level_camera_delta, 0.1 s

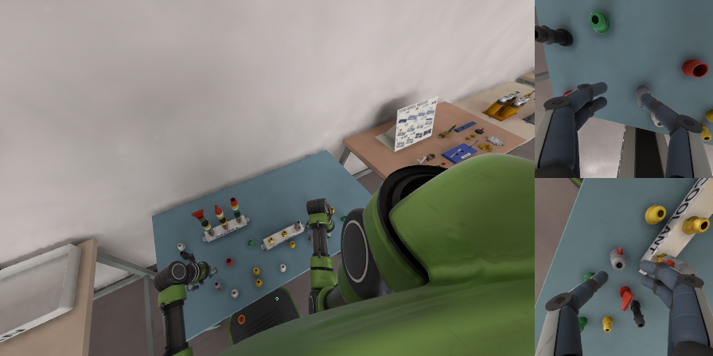R 240 883 330, -13 99 6, -89 -14 43, 44, tips 0 -31 145, 12 30 146, -12 30 147. L -277 881 119, -12 99 -7, 85 14 51, 46, tips 0 32 145, 12 -31 147, -12 -31 147. Base. Camera 1788, 0 79 61, 100 0 0

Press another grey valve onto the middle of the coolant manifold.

R504520498500506499502t500499500i500500500m500500500 L539514495501499499501t500500500i500500500m500500500 B500500500
